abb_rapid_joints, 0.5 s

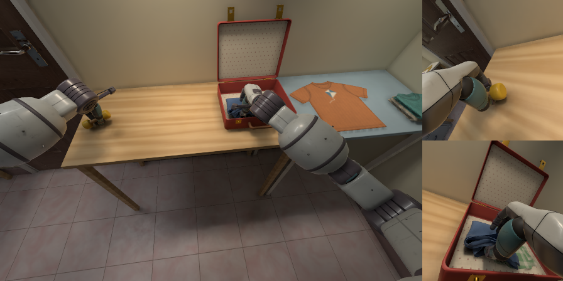R joints 52 39 -35 112 5 -67 62, 783 -214 55, 36 9 -93, 91 -24 33, 49, tips 21 23 153, 30 92 154, 6 93 154. L joints 75 55 -57 97 29 -82 82, 785 429 22, 1 2 -100, -72 -69 -2, 0, tips 17 -53 151, 31 -59 154, 6 -63 152. Torso joints 434. Base. Head -6 54. Camera 210 -8 599, 59 -6 -81, -10 -99 0
T_ROB_R: MoveAbsJ [52.2,39.4,-35.1,112.5,5.1,-67.3,62.2], vmax, fine, tool0;
T_ROB_R: g_MoveTo 49.0;
T_ROB_R: Set_thumb [21.5,23.1,153.1];
T_ROB_R: Set_index [29.9,92.4,154.5];
T_ROB_R: Set_middle [5.7,92.6,154.2];
T_ROB_L: MoveAbsJ [74.7,55.3,-57.2,97.0,29.1,-82.2,82.0], vmax, fine, tool0;
T_ROB_L: g_MoveTo 0.0;
T_ROB_L: Set_thumb [17.4,-52.7,150.7];
T_ROB_L: Set_index [31.0,-59.5,153.9];
T_ROB_L: Set_middle [6.1,-63.0,152.5];
Set_torso [434.3];
Set_base [0.0,0.0,0.0];
Set_head [-6.0,54.0];

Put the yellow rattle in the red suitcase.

T_ROB_R: MoveAbsJ [53.1,40.1,-34.2,114.8,7.5,-69.9,61.1], vmax, fine, tool0;
T_ROB_R: Set_thumb [21.6,23.1,153.1];
T_ROB_R: Set_index [29.9,92.7,154.6];
T_ROB_R: Set_middle [5.5,93.4,154.1];
T_ROB_L: Set_thumb [23.7,-79.3,138.7];
T_ROB_L: Set_index [27.6,-37.5,142.9];
T_ROB_L: Set_middle [6.3,-56.6,149.3];
Set_base [0.1,0.0,0.0];
